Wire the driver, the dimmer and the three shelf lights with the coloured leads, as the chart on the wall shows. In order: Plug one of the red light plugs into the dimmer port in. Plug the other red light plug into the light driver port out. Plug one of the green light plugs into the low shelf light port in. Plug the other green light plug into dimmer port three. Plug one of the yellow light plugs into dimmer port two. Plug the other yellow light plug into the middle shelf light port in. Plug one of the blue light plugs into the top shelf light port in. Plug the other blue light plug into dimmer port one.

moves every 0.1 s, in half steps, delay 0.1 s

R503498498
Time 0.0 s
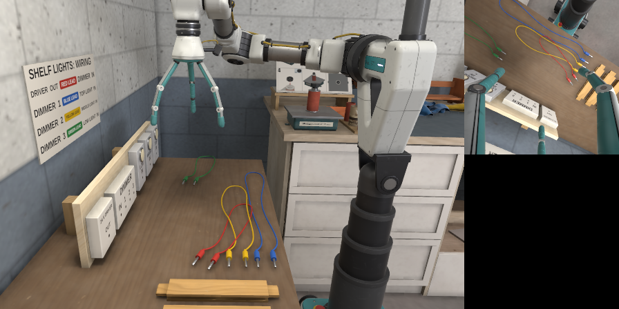C520 R474554467501600500500500400175t500404700i583548700m417548700e508512546

R506498491t500506500i495497500m505497500
R511498482t500512500i490494500m510494500e499488496
R513498478t500512500i490494500m510494500e499486496
Rt500511500i491495500m509495500
Rt500511500i490495500m510495500
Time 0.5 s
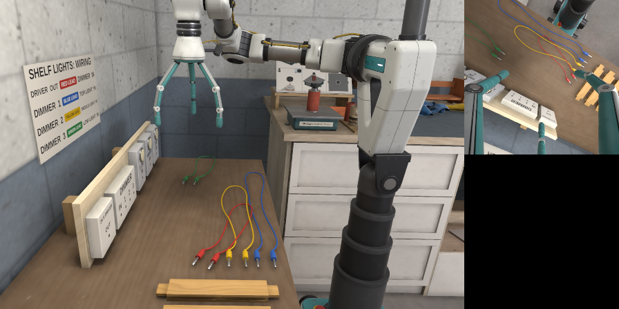C520 R475554465501600500500500400155t500416700i573542700m427542700e507510545

Rt500511500i490495500m510495500
R503498498t500511500i491495500m509495500
Rt500511500i491494500m509494500
Rt500511500i491494500m509494500
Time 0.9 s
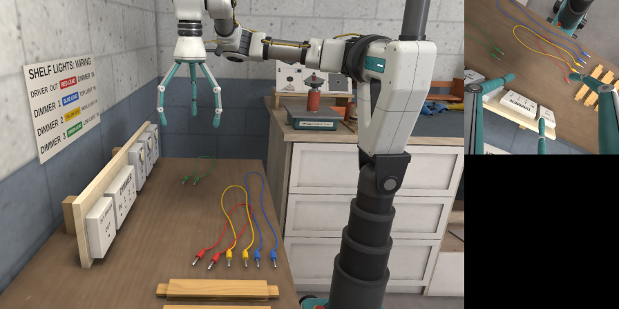C520 R476555464501600500501500400128t500431700i561536700m439536700e507510545

Rt500511500i490494500m510494500
Rt500511500i490495500m510495500
R504496495t500511500i490494500m510494500
Rt500511500i490494500m510494500
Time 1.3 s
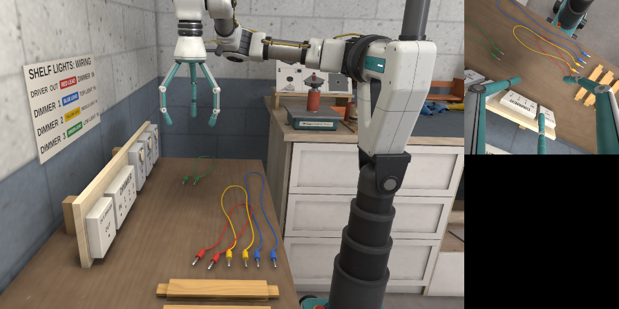C520 R476554464501600500500500400099t500445700i549528700m451528700e507510545

Rt500512500i490494500m510494500
R503496498t500512500i490494500m510494500
Rt500512500i490494500m510494500
Rt500512500i489494500m511494500
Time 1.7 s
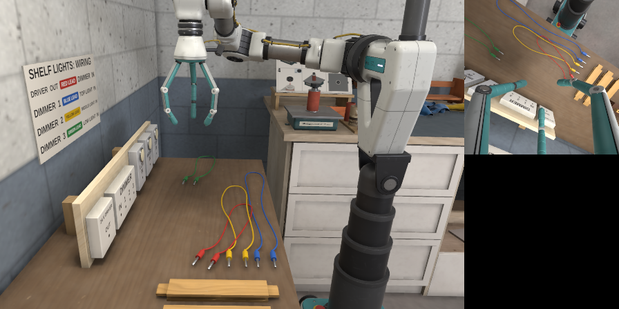C520 R476554464501600500500500400069t500461700i536521700m464521700e507510545

Rt500513500i489494500m511494500
Rt500513500i489494500m511494500
Rt500506500i489494500m511494500 B497503500
Rt500506500i495497500m505497500 B488511500
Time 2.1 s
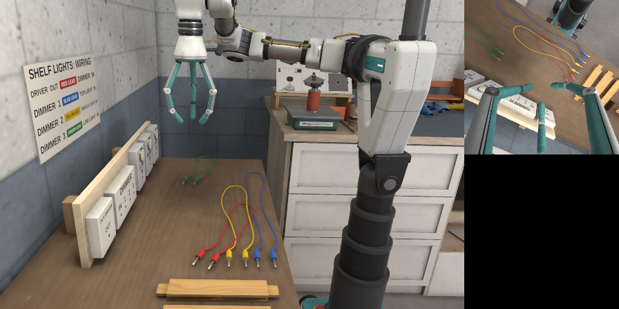C520 R476554464501600500500500400038t500477700i523513700m477513700e508510545

Rt500501500 B476523500
Rt500508498i493496498m507496498 B466533499
Rt500501500i498499500m502499500 B460539499
B457541499
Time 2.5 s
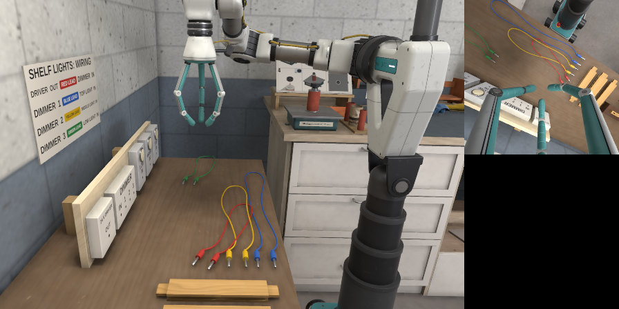C520 R486554455501600500500500400023t500483699i516509699m484509699e519510532

B460537500
Rt500499500 B467530500
B478519500
B490508500
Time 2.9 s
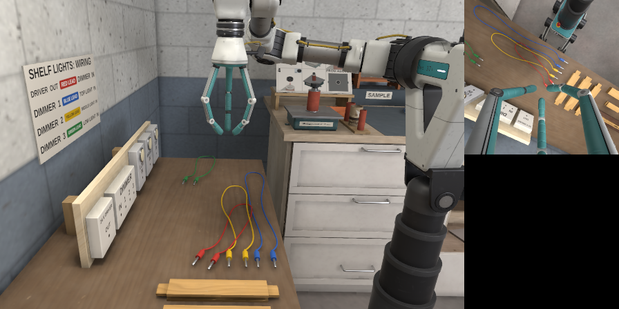C520 R502554438501600501500501400026t500481700i517510700m483510700e534510520

hold
hold
hold
hold
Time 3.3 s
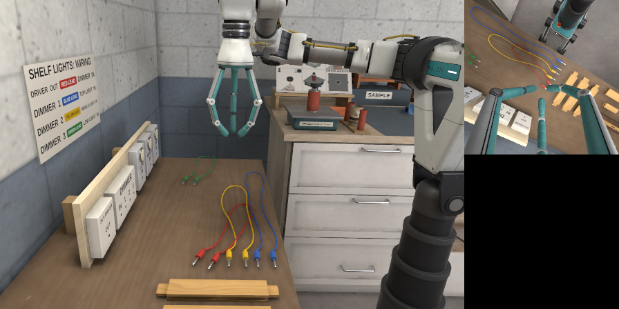C520 R502554440501600500500500400026t500481700i517510700m483510700e534510521

hold
hold
hold
hold
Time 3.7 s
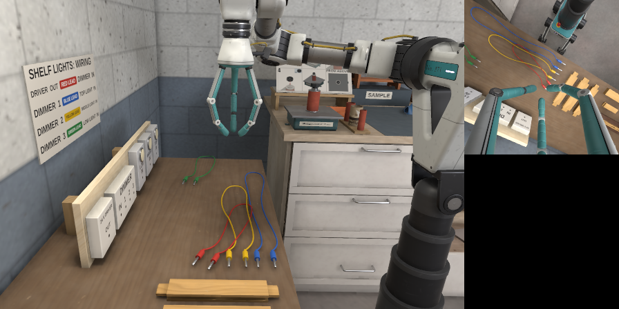C520 R503554439501600500500500400026t500481700i517510700m483510700e534510520

hold
hold
R502500496
R501502492497500500500
R499508486493502500500
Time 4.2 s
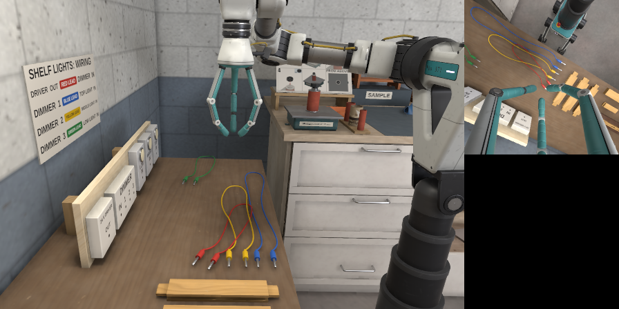C520 R503554439501600500500500400026t500481700i517510700m483510700e534510520

R498514477487502500500
R496522468483502500500
R494528459480504500500e502528509
R490534450474504499500e503532510
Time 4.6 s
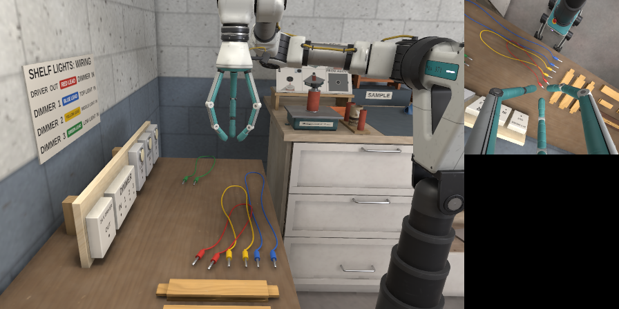C520 R502557435501600493499494400026t500481700i517510700m483510700e534512521

R488536441470506500500e504538512
R486540435463506500500e507546520
R486540428458508501500e508558517
R484540422454508502500e511562522
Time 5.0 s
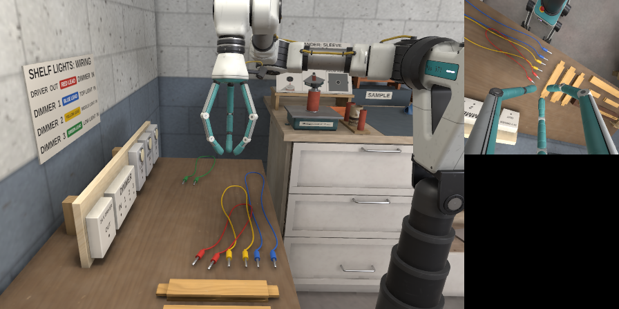C520 R500563426501598478496478403026t500481700i517510700m483510700e535517522

R481538419451510502500e513568520
R477534417447510502500e516568525
R476530415444512502500e520574527
R476522415440512503500e525582526
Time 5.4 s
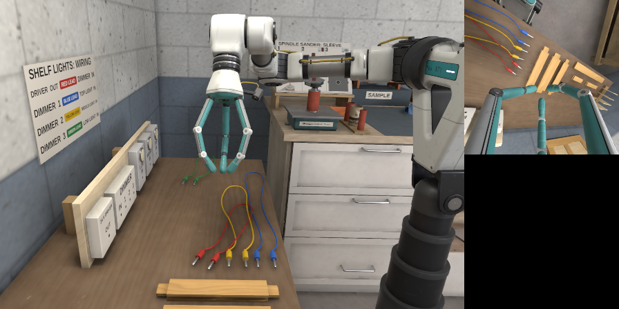C520 R496568412498589454492454411026t500481700i517510700m483510700e536527524

R475516416436514505500e529586526
R472508423434516505500e534590529
R472500433430518507500e540588533
R474492442429518509500e544592532
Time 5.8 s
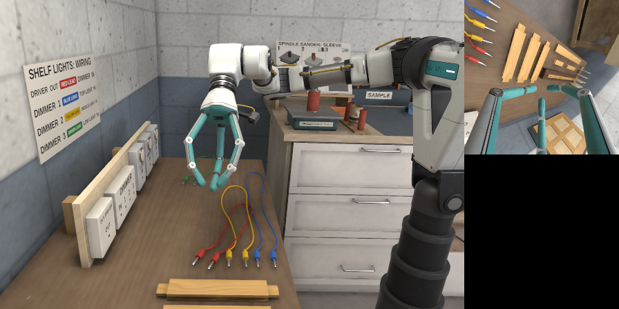C520 R491570398492570429487428432026t500481700i517510700m483510700e540539528

R475482454427518510500e550592533
R479474468426518511500e556592531
R482468483426520511500e560590530
R485460504425522514500e566588531
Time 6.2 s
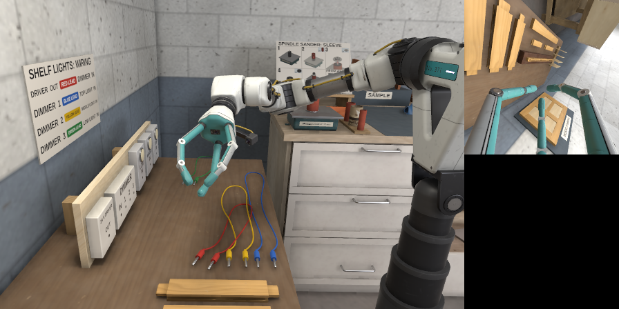C520 R486565390482538409486408464026t500481700i517510700m483510700e546552532

R487450522427522523500e567580532
R484430545435520544500e562562536
R481408562454518572500e544528539
R483388563479516598500e520490540
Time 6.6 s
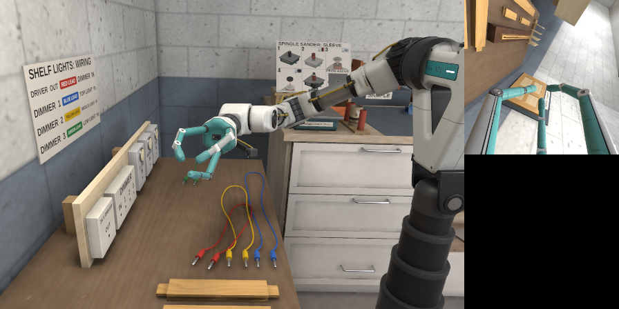C520 R482555393469501405498400500026t500481700i517510700m483510700e556564536

R489380556504516615500
R508380541518512624500
R527386530529508631500e485432536
R543404520532504626500e487434532
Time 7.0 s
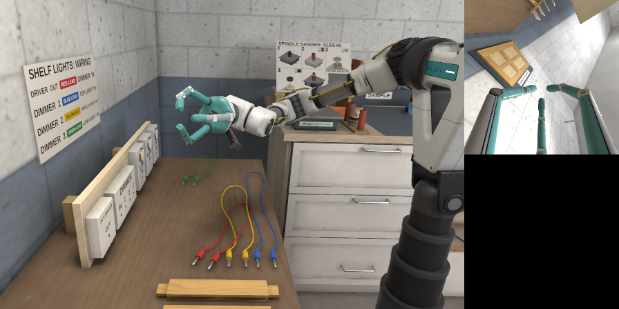C520 R480534403468481407560420496026t500481700i517510700m483510700e557559544

R554424515535500624500e488436531
R563446507537496620500e491436532
R568470507542492616500e494436532
R568492504544490612500e497438530
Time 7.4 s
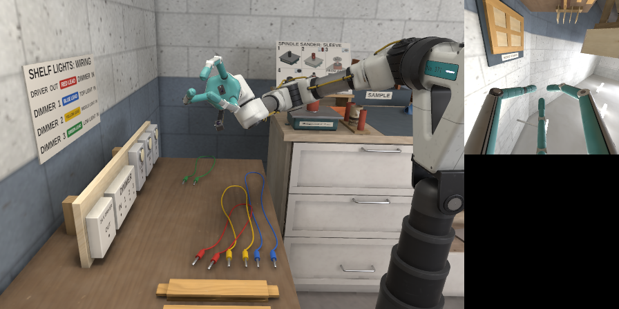C520 R488525405478482404593466485026t500481700i517510700m483510700e556552547

R565516506546488608500e499440528
R559538508550486603500e500442527
R551554514551484597500e503444528
R540566520553484590500e504446525
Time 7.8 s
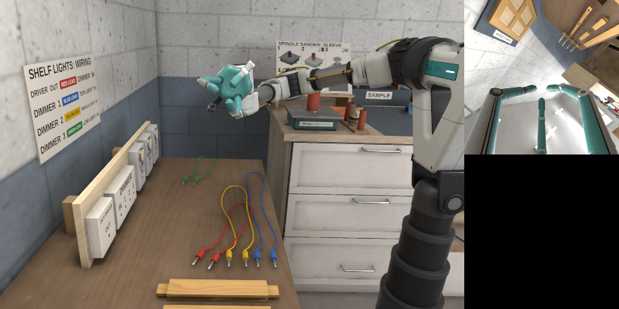C520 R499529406491501400595531492026t500481700i517510700m483510700e556541552

R526576528554484585500e506448525
R515582536555484579500e507452522
R502586543554486572500e508456521
R493586550553486568500e510460520
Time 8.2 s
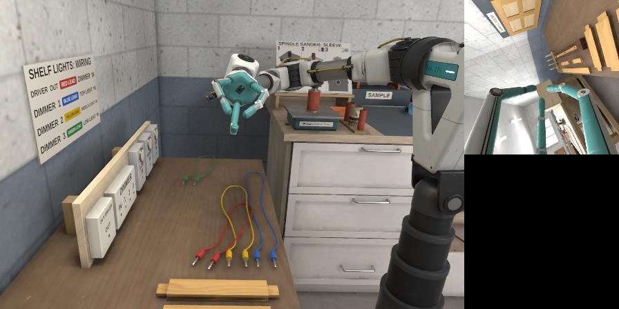C520 R503543411493525403573568512026t500481700i517510700m483510700e557533556

R484584555551488562500e510460520
R477578560549488556500e510464517
R474572562547490550500e509466516
R470564563545492544500e511472514
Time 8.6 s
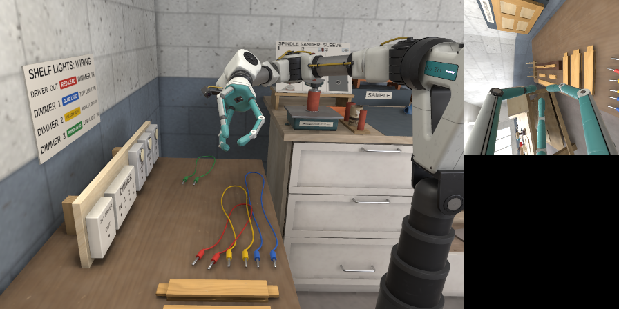C520 R499557421487546412548580535026t500481700i517510700m483510700e558528559

R469556561542494539500e510476513
R468548557538496534500
R471540552533496528500
R474532545528496524500
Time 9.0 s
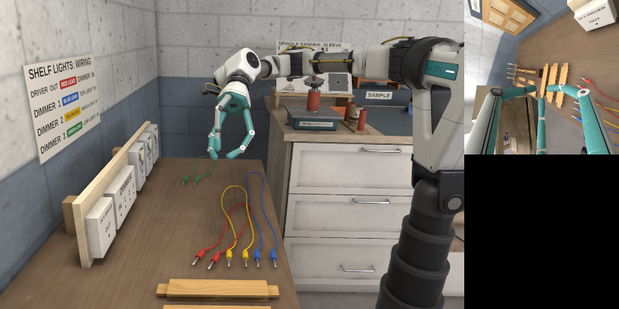C520 R494565430480559422533579551026t500481700i517510700m483510700e559525560

R479524538523498518500
R484516529518498514500
R490510520513500510500
R496506511
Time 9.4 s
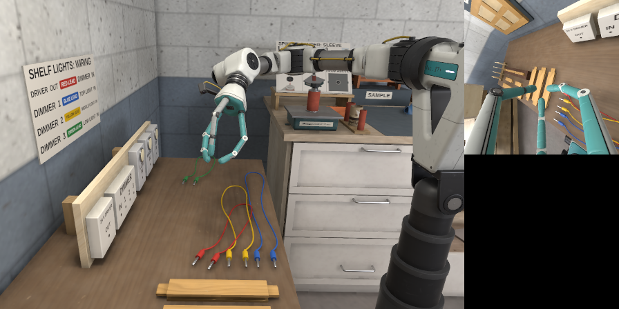C520 R490570437475566429524575562026t500481700i517510700m483510700e560522561

hold
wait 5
R502496496
hold
hold
